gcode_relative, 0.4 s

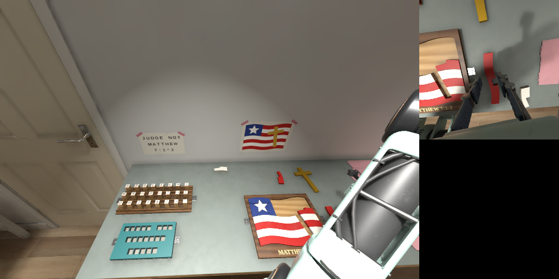R 326 -414 859, -1 1 -100, 19 -98 -1, 43. Base. Camera 7 135 1491, 80 0 -60, 0 -100 0

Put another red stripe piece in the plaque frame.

G91 G1 X-1.2 Y-2.6 Z-4.1 A-0.1 B0.1 C-0.7 S42.7
